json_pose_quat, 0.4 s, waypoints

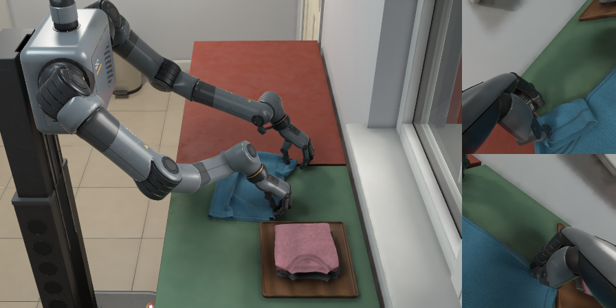R 599 -21 17, 0 0 -100, 98 -17 0, 0, tips 16 41 122, 24 50 125, 6 52 124, -13 48 121. L 671 209 19, 0 0 -100, -95 32 0, 34, tips 17 -20 124, 26 -70 125, 6 -70 125, -15 -70 121. Base. Camera 507 -1435 1224, -3 81 -58, 100 2 -1
{"right": {"position": [0.599, -0.021, 0.017], "rotation": [0.000, 0.766, 0.643, -0.001], "gripper": 0.000, "thumb": [0.016, 0.041, 0.122], "index": [0.024, 0.050, 0.125], "middle": [0.006, 0.052, 0.124], "ring": [-0.013, 0.048, 0.121]}, "left": {"position": [0.671, 0.209, 0.019], "rotation": [0.003, 0.584, -0.812, 0.001], "gripper": 0.034, "thumb": [0.017, -0.020, 0.124], "index": [0.026, -0.070, 0.125], "middle": [0.006, -0.070, 0.125], "ring": [-0.015, -0.070, 0.121]}, "base": [0.000, 0.000, 0.000]}

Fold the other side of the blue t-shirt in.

{"right": {"position": [0.599, -0.021, 0.015], "rotation": [0.000, 0.766, 0.643, -0.002], "thumb": [0.020, 0.065, 0.111], "index": [0.023, 0.034, 0.117], "middle": [0.006, 0.044, 0.120]}, "left": {"position": [0.673, 0.209, 0.019], "gripper": 0.025, "thumb": [0.016, -0.024, 0.124], "index": [0.025, -0.067, 0.125], "middle": [0.006, -0.067, 0.125], "ring": [-0.014, -0.065, 0.121]}}
